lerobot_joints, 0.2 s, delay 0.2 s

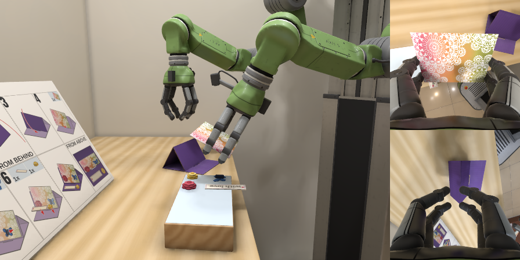R joints -3 -16 72 57 119 149 -8, 489 -177 156, 0 0 -100, -64 77 0, 17, tips 18 -16 147, 18 16 147, -18 16 147, -18 -16 147. L joints -1 -40 80 62 52 -102 84, 491 100 124, 30 -36 -89, -66 -75 8, 121, tips 19 67 146, 18 -70 145, -18 -70 145, -18 68 146. Torso joints 760. Base. Camera 807 667 274, -39 -90 -18, -92 40 -1
{"right_j1.pos": -2.7, "right_j2.pos": -16.0, "right_j3.pos": 72.1, "right_j4.pos": 57.0, "right_j5.pos": 119.4, "right_j6.pos": 148.9, "right_j7.pos": -7.7, "right_grip.pos": 13, "right_thumb_x.pos": 18.3, "right_thumb_y.pos": -16.3, "right_thumb_z.pos": 146.7, "right_index_x.pos": 18.4, "right_index_y.pos": 16.2, "right_index_z.pos": 146.9, "right_middle_x.pos": -18.4, "right_middle_y.pos": 15.9, "right_middle_z.pos": 146.8, "right_ring_x.pos": -18.4, "right_ring_y.pos": -16.0, "right_ring_z.pos": 146.9, "left_j1.pos": -1.4, "left_j2.pos": -39.6, "left_j3.pos": 80.4, "left_j4.pos": 62.3, "left_j5.pos": 52.2, "left_j6.pos": -101.8, "left_j7.pos": 84.1, "left_grip.pos": 96, "left_thumb_x.pos": 18.6, "left_thumb_y.pos": 67.2, "left_thumb_z.pos": 145.8, "left_index_x.pos": 18.4, "left_index_y.pos": -70.2, "left_index_z.pos": 145.0, "left_middle_x.pos": -18.4, "left_middle_y.pos": -70.1, "left_middle_z.pos": 145.5, "left_ring_x.pos": -18.4, "left_ring_y.pos": 67.9, "left_ring_z.pos": 145.9, "t1.pos": 760.4, "forward.pos": 0.0, "left.pos": 0.0, "turn_left.pos": 0.0}

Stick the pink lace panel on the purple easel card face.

{"right_j1.pos": 1.6, "right_j2.pos": -11.4, "right_j3.pos": 73.4, "right_j4.pos": 45.6, "right_j5.pos": 125.7, "right_j6.pos": 151.8, "right_j7.pos": -11.3, "right_grip.pos": 13, "right_thumb_x.pos": 18.3, "right_thumb_y.pos": -16.5, "right_thumb_z.pos": 146.7, "right_index_x.pos": 18.4, "right_index_y.pos": 16.2, "right_index_z.pos": 146.5, "right_middle_x.pos": -18.4, "right_middle_y.pos": 16.2, "right_middle_z.pos": 146.9, "right_ring_x.pos": -18.4, "right_ring_y.pos": -15.7, "right_ring_z.pos": 147.1, "left_j1.pos": -13.3, "left_j2.pos": -46.2, "left_j3.pos": 69.4, "left_j4.pos": 72.7, "left_j5.pos": 48.6, "left_j6.pos": -74.1, "left_j7.pos": 73.3, "left_grip.pos": 85, "left_thumb_x.pos": 18.5, "left_thumb_y.pos": 48.3, "left_thumb_z.pos": 148.6, "left_index_x.pos": 18.4, "left_index_y.pos": -50.4, "left_index_z.pos": 149.1, "left_middle_x.pos": -18.4, "left_middle_y.pos": -50.9, "left_middle_z.pos": 149.3, "left_ring_x.pos": -18.4, "left_ring_y.pos": 53.6, "left_ring_z.pos": 148.8, "t1.pos": 764.4, "forward.pos": -0.1, "left.pos": 0.1, "turn_left.pos": 0.0}
